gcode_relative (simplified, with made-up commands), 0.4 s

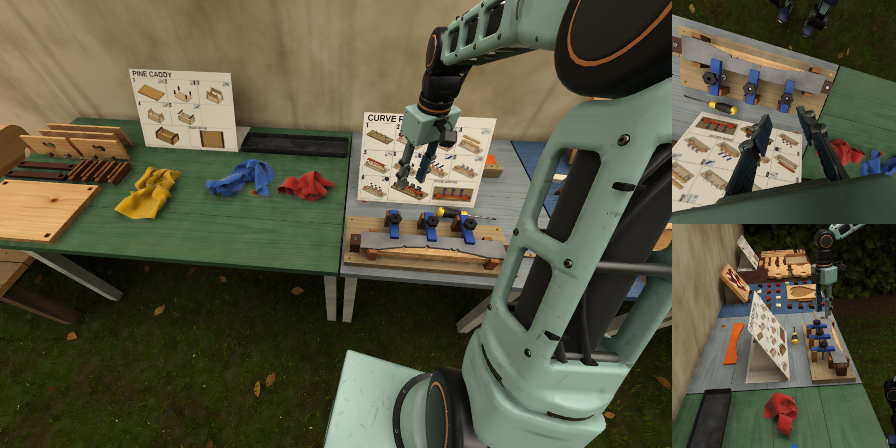R 518 106 1073, -1 0 -100, -65 76 1, 46. Base. Camera -8 155 1528, 58 16 -80, 27 -96 0

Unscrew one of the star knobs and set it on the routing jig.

G91 G1 X-0.8 Y-0.7 Z-59.4
